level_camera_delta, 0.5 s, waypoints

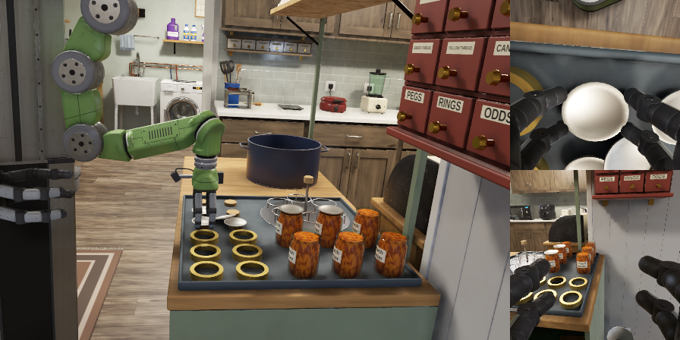R -312 252 687, 96 0 26, 26 -1 -96, 81, tips 18 -49 147, 18 48 147, -18 48 147, -18 -48 147. L -111 453 1099, 0 100 0, -19 0 98, 51, tips 19 34 147, 18 -33 147, -18 -33 147, -18 34 147. Base. Camera 485, 2 27 96, 100 -7 0

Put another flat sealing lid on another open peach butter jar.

R500500500500500500499t500500500i500500500m500500500r500500500 L500488500500500500485t500498500i500504499m500504499r500496499 B500500500
